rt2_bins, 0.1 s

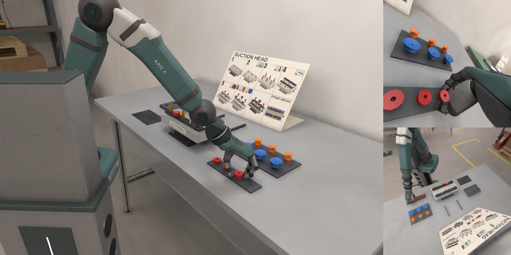R 68 -496 21, 0 0 -100, -1 -100 0, 30, tips 15 24 124, 24 69 125, 7 70 125. Base. Camera -639 -385 511, 90 4 -43, 4 -100 -1

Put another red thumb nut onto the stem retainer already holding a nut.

0 128 128 128 128 128 128 195 128 129 128 128 126 128 128 125 128 128 128 128
